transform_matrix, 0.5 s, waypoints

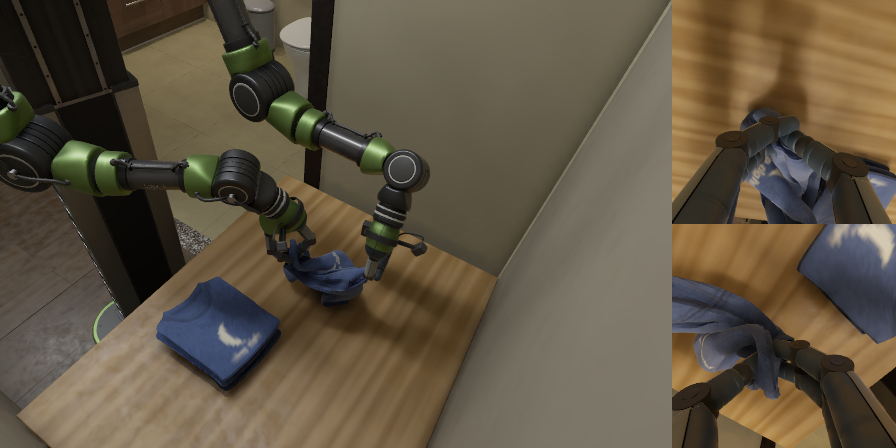R 454 155 185, 5 6 -100, -57 -82 -8, 2, tips 0 -23 143, 12 -5 143, -12 -2 144. L 605 264 186, 0 0 -100, 35 -94 0, 0, tips 0 4 144, 12 5 144, -12 -6 147. Base. Camera 895 -209 903, -45 52 -73, 68 72 9
right matrix: 0.822 -0.567 0.049 0.454 -0.569 -0.820 0.058 0.155 0.007 -0.076 -0.997 0.185; gripper: 0.002; thumb: 0.000 -0.023 0.143; index: 0.012 -0.005 0.143; middle: -0.012 -0.002 0.144
left matrix: 0.935 0.354 0.000 0.605 0.354 -0.935 -0.001 0.264 -0.001 0.001 -1.000 0.186; gripper: 0.000; thumb: 0.000 0.004 0.144; index: 0.012 0.005 0.144; middle: -0.012 -0.006 0.147
base: 0.000 0.000 0.000

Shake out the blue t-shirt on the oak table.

right matrix: 0.838 -0.544 0.029 0.441 -0.545 -0.837 0.038 0.162 0.004 -0.048 -0.999 0.248; gripper: 0.000; thumb: 0.000 0.007 0.129; index: 0.012 -0.024 0.131; middle: -0.012 -0.023 0.131
left matrix: 0.911 0.411 0.040 0.609 0.411 -0.912 0.010 0.296 0.040 0.007 -0.999 0.247; thumb: 0.000 -0.027 0.122; index: 0.012 0.025 0.130; middle: -0.012 0.024 0.130
